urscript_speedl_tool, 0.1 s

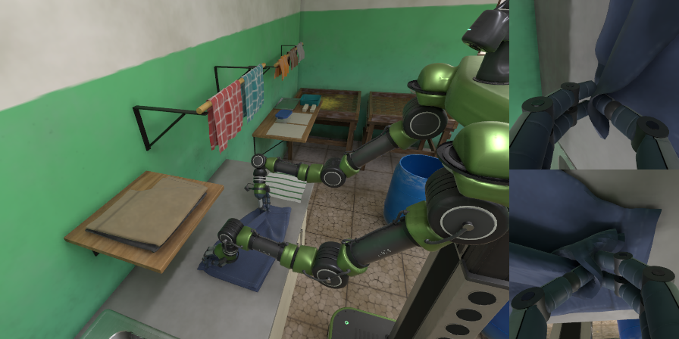R 6 879 965, 17 98 -6, 33 0 94, 0, tips 0 -7 142, 12 9 145, -12 8 145. L -232 877 664, -71 66 25, 62 75 -22, 0, tips 0 6 146, 12 -6 147, -12 -7 147. Base. Camera 1838, -3 56 83, 100 5 0

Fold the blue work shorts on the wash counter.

speedl(in_tool([0.005, 0.005, 0.005, 0.00, 0.00, 0.00]), a=5) # right
rq_move(255) # right
set_thumb([0.000, 0.000, 0.000]) # right
set_index([0.000, 0.000, 0.000]) # right
set_middle([0.000, 0.000, 0.000]) # right
speedl(in_tool([-0.001, 0.007, 0.008, 0.00, 0.00, 0.00]), a=5) # left
rq_move(255) # left
set_thumb([0.000, 0.000, 0.000]) # left
set_index([0.000, 0.000, 0.000]) # left
set_middle([0.000, 0.000, 0.000]) # left
set_base([0.000, 0.000, 0.00])
